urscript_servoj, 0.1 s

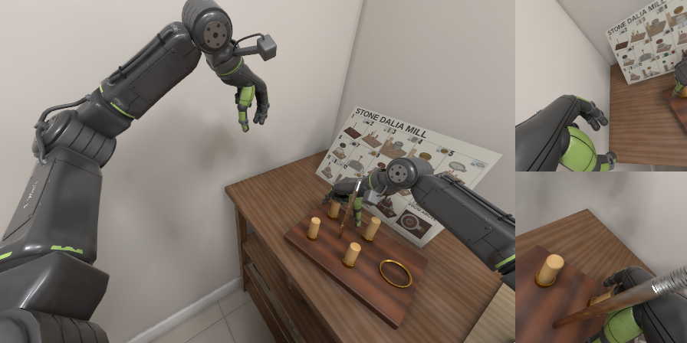R joints 78 13 -74 62 86 -61 -22, 594 29 72, 1 0 -100, 41 91 0, 67, tips 15 -9 124, 15 103 124, 6 44 74, -10 40 66, -21 39 59. L joints 104 53 -67 93 79 -94 32, 524 280 324, 0 1 -100, -100 9 0, 40, tips 15 -19 124, 24 -74 125, 6 -74 125, -10 -40 66, -21 -39 59. Torso joints 361. Base. Head 28 36. Camera 98 43 526, 72 38 -58, 47 -89 0
servoj([1.3688, 0.2294, -1.2957, 1.0903, 1.5018, -1.0611, -0.3776]) # right
rq_move(77) # right
set_thumb([0.015, -0.009, 0.124]) # right
set_index([0.015, 0.103, 0.124]) # right
set_middle([0.006, 0.044, 0.074]) # right
set_ring([-0.010, 0.040, 0.066]) # right
set_little([-0.021, 0.039, 0.059]) # right
servoj([1.8140, 0.9231, -1.1662, 1.6247, 1.3771, -1.6341, 0.5670]) # left
rq_move(149) # left
set_thumb([0.015, -0.019, 0.124]) # left
set_index([0.024, -0.074, 0.125]) # left
set_middle([0.006, -0.074, 0.125]) # left
set_ring([-0.010, -0.040, 0.066]) # left
set_little([-0.021, -0.039, 0.059]) # left
set_torso([0.361])
set_base([0.000, 0.000, 0.0000])
set_head([0.4840, 0.6209])

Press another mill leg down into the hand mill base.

servoj([1.4003, 0.2286, -1.2816, 1.0939, 1.5091, -1.1085, -0.3514]) # right
set_index([0.015, 0.103, 0.125]) # right
servoj([1.8163, 0.9242, -1.1649, 1.6281, 1.3784, -1.6367, 0.5691]) # left
set_middle([0.006, -0.075, 0.125]) # left
set_base([0.000, 0.000, 0.0001])
